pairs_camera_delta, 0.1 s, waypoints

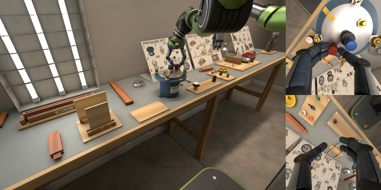R 451 -304 866, 3 86 50, -15 50 -85, 30, tips 0 -24 145, 12 23 147, -12 23 146. L 190 -176 791, 12 87 48, -96 -2 28, 19, tips 0 19 145, 12 -18 146, -12 -18 146. Base. Camera 428, -4 -87 -50

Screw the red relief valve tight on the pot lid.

R: position x=+1 y=+0 z=+0 rotation rx=-0.4 ry=-0.5 rz=+0.1 grip=+2 thumb thumb_x=+0 thumb_y=-1 thumb_z=+0 index index_x=+0 index_y=+0 index_z=+0 middle middle_x=+0 middle_y=+1 middle_z=+0 | L: position x=+1 y=-1 z=+1 rotation rx=+1.7 ry=+41.6 rz=+23.9 grip=-16 thumb thumb_x=+0 thumb_y=-10 thumb_z=-4 index index_x=+0 index_y=+6 index_z=-2 middle middle_x=+0 middle_y=+8 middle_z=-2 | base forward=+0 left=+0 turn_left=+0.0
